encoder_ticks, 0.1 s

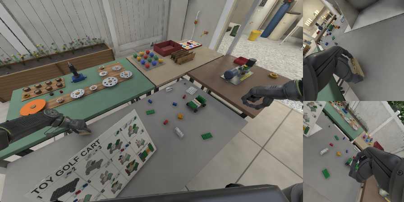R joints 78 108 -73 118 112 -60 -28, 372 -418 1091, 0 0 -100, 82 57 0, 0, tips 14 33 90, 17 42 91, 6 37 57, -8 35 50, -18 34 46. L joints 65 59 -105 59 143 -59 -114, 459 397 792, 1 0 -100, -6 100 0, 38, tips 12 -5 105, 13 -75 105, 6 -37 53, -8 -35 49, -18 -34 44. Torso joints 767. Base. Head -4 49. Camera 131 -6 1434, 66 -5 -75, -7 -100 0
2931,3273,1222,3389,3327,1369,1731,0,14,33,90,17,42,91,6,37,57,-8,35,50,-18,34,46,2790,2722,852,2718,3675,1371,749,38,12,-5,105,13,-75,105,6,-37,53,-8,-35,49,-18,-34,44,767,0,0,2048,2000,2604

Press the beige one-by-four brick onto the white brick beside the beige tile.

2931,3273,1222,3389,3327,1369,1731,0,14,35,90,17,41,91,6,37,57,-9,35,49,-18,34,45,2828,2759,852,2775,3645,1364,792,23,15,-39,98,16,-40,98,6,-38,53,-8,-35,48,-18,-34,43,767,0,0,2048,2000,2604
